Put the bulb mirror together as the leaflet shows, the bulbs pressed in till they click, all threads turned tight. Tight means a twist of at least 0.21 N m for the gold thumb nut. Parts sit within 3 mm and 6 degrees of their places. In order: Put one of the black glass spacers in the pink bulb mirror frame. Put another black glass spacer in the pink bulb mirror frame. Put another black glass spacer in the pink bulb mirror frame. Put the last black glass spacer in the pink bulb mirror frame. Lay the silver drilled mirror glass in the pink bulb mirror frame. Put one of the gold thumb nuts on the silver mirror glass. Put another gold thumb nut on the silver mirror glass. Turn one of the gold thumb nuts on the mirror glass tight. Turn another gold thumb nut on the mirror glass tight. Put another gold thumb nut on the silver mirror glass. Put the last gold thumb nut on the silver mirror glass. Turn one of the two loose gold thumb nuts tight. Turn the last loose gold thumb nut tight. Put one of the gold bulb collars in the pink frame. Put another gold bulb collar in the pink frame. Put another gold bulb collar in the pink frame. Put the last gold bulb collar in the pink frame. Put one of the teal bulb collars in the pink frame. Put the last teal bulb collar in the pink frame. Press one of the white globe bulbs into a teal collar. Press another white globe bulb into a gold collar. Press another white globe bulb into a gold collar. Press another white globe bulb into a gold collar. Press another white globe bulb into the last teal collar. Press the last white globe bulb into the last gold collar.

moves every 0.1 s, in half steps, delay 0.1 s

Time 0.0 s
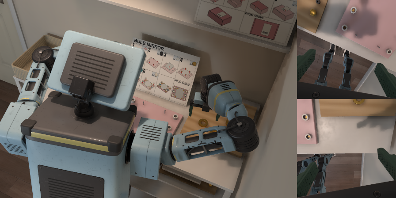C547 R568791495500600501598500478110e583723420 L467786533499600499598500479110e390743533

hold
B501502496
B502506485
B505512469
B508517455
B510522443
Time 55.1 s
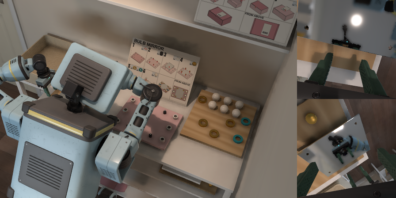C547 R414821557455589500442471424110e507791527 L369846580513599494456500410050e292805553

R499516506511482474500
R501512508510484476500
R501506508508486478500
R501508504507490482500
R501506504506492487500
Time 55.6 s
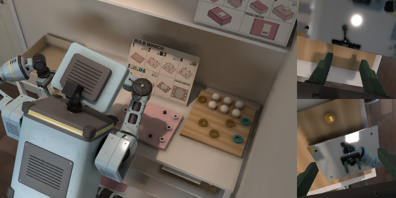C547 R414825559478598503452492413110e496785529 L369846580513599494456500410050e292805554

R501504504504494489500
R500502502502496491500
hold
R500500500
hold
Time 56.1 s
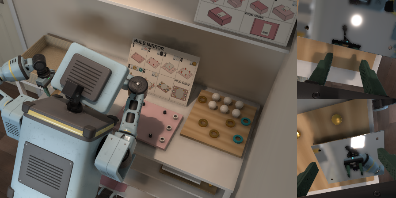C547 R414826559487599506456500410110e492783530 L369846580513599494456500410050e292805553

hold
R500528502502498500460
R500554502502498498460
R502540500500500498460 L500500500498498502500
R500514500500500500462
R500500500 L500500500500500500500
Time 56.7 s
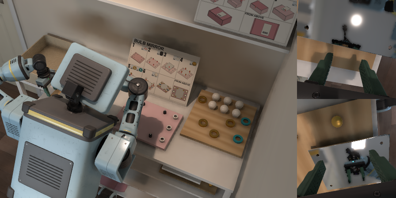C547 R414834560488599506456500410074e493786531 L369846580512599494456500410050e292805554

hold
hold
hold
R502512498 L500506500
R504526497 L500514500
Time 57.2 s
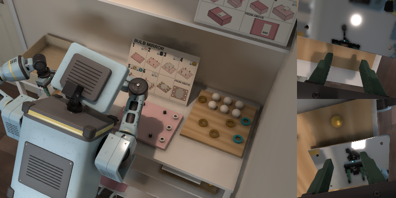C547 R414834560488599507456501410050e493786531 L369846580512599494456500410050e292805554

R505540495 L500522500
R507552493 L500528498
R509560492 L500532498500502500500
R507562495500502500500 L502534500
R503556495 L504530499
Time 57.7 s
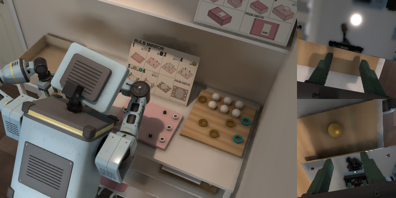C547 R416847558488599506456501410050e495792531 L369854580512599493456500410050e292806553

R500548498 L504526497
R496536503 L506518497
R491524504 L506512497
R492512503 L504506497
R498504500
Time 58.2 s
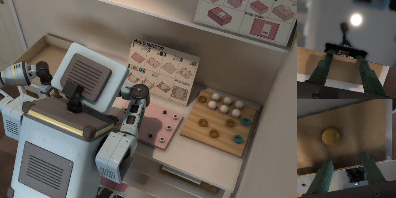C547 R415857558488599507455501410050e495798532 L370859579512599493455500410050e292808554

L502498500
hold
hold
L500500500
R496500503 L502500500
R492500503 L508500497
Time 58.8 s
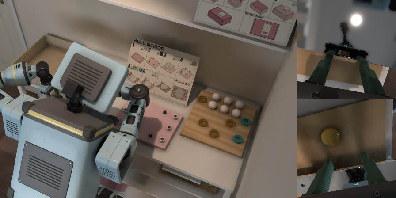C547 R415858558488599507455501411050e495799532 L371859579512599494455500410050e292808554

R487500504 L513500494
R485500507500498502500 L517500493
R483500507
hold
hold
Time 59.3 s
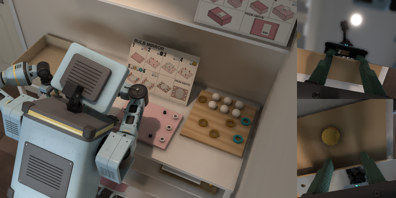C547 R415858559491599506455501411050e493799533 L371859579510599495456499410050e293808555

R485486505 L521488492
R491470504 L526472489
R508454501 L544458486
R528448495 L563454480
R553458490 L589464476
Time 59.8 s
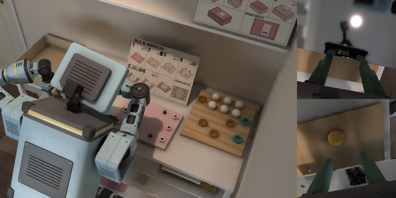C547 R419852558491599505455501411050e495796532 L375852579509599495456499410050e295808558

R570472485 L609478472e576502573
R578486484 L617488471e587504574
R580492483 L616494469e596506568
R580494483501498508500 L618498468e603508563
R580494483 L618498468e605504554
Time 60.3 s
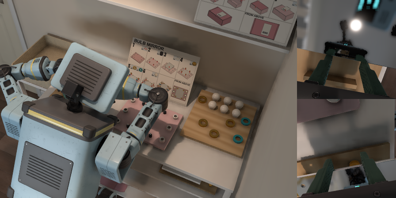C547 R443848552491599505455501411050e517794522 L399848573508600495456499410050e315808575

R580494483 L618498468e608504545
R580494483 L620498468e608504537
R580494483 L619496470e613502528
R580494483 L619496470e609500521
R580496483 L618496468e610500512
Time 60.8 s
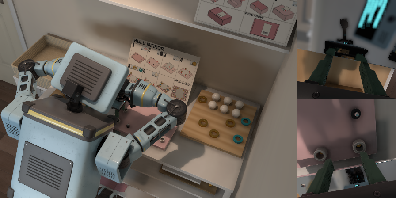C547 R470847546491599505455501411050e538796505 L425849567508600494456498410050e344809586

R580496483 L618494468e610498502
R580496483 L620496468e605498497
R580496483 L620498468e602498492
R580498483501498508500 L620496468e603498483
R580496483 L620494468e603496475
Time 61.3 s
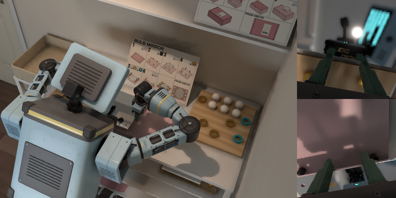C547 R497847540491599506455501411051e551799482 L452849561507600494455498411050e372808587

R580498483 L620496468e598496470
R576502484 L616500469e595498464
R563504487 L602502471e579500465
R547508489 L585506474e563506468
R524514496 L563510478e542508476
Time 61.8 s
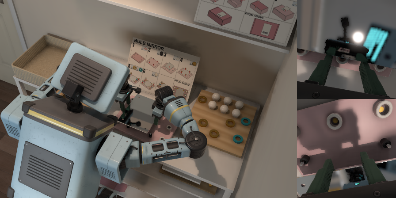C547 R521848535491599506454501411051e557801463 L477850556507600494455498411050e397806579

R506516501 L546512484e524508485
R492510503 L530508486
hold
hold
hold
R479498506
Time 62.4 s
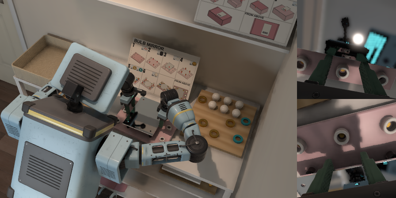C547 R526851534491599506454501411051e557802459 L482853555508600495455499411050e403807576

R479502506 L519498491498500490500
R479506506 L519500491
R481508506 L518500489
R481508506 L518502489
R479506506 L518502489
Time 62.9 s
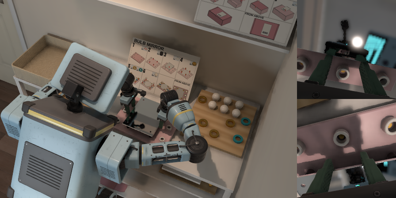C547 R526853534491599506454501411051e557803458 L482854555509599494455499411050e402808576

R479506506 L518502489
R479506506 L518504489
R479506506501496508500 L518506489
R479508508 L517506491
R479508508 L517508491
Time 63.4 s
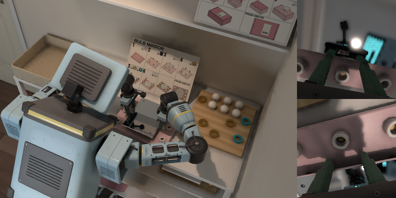C547 R526855533491599506454501411051e557804458 L482856555509599495455499411050e402809576

R500498500500500500500 L500500500500500500500
hold
hold
hold
hold
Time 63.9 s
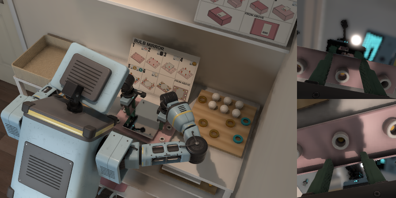C547 R527855533492600505454501411050e557804458 L482856554509599495454499411050e402809576

hold
R511500496 L489500506
R521496490 L477496510
R519482491 L479482510
R511464494 L489464506
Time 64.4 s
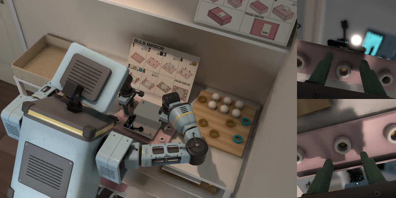C547 R529855532491599506454501411050e557804456 L479855556509599495454499411050e400809577

R508446497 L494444503
R504436499500498500500 L496438501
R502450512498484498500 L498458500
R503470526497466496500 L500486500
R504474542495446495500e494480556
